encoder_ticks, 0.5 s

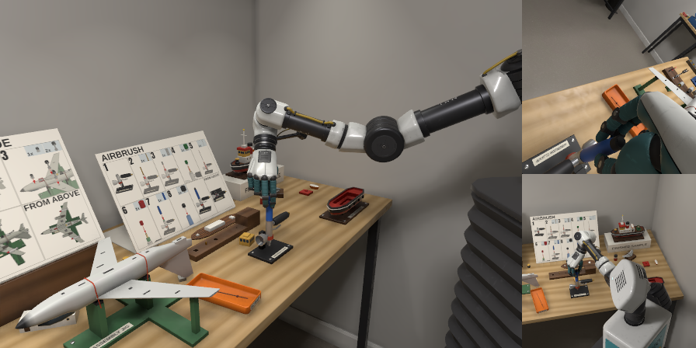R joints 54 20 52 51 -107 -84, 571 -312 156, 0 0 -100, 12 99 0, 10, tips 15 33 124, 24 58 125, 6 58 125, -10 40 62, -21 39 56. Torso joints 399. Base. Camera 641 625 538, -5 -95 -31, -100 5 0
2663,2274,2641,2627,834,1090,10,15,33,124,24,58,125,6,58,125,-10,40,62,-21,39,56,399,0,0,2048

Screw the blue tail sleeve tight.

2429,2295,3027,2519,1046,1696,0,16,48,119,22,49,122,6,52,122,-9,41,58,-21,40,52,399,0,0,2048
